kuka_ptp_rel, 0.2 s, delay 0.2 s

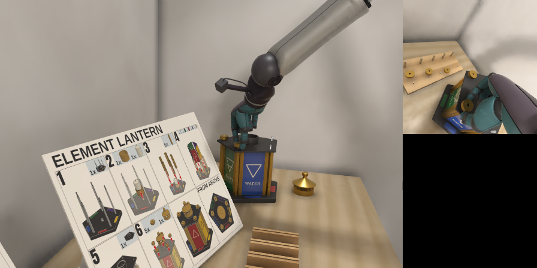R joints 16 27 7 106 -59 38 99, 533 -164 966, 0 0 -100, 45 -89 0, 13, tips 14 28 124, 15 67 125, 6 45 69, -10 42 61, -22 40 55. Torso joints 684. Base. Camera 432 821 1255, 20 -94 -26, -98 -21 3

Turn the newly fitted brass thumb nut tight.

GRIP(4.6)
SET_thumb({thumb_x -6.8, thumb_y 5.5, thumb_z 0.1})
SET_index({index_x 6.6, index_y -5.5, index_z 0.2})
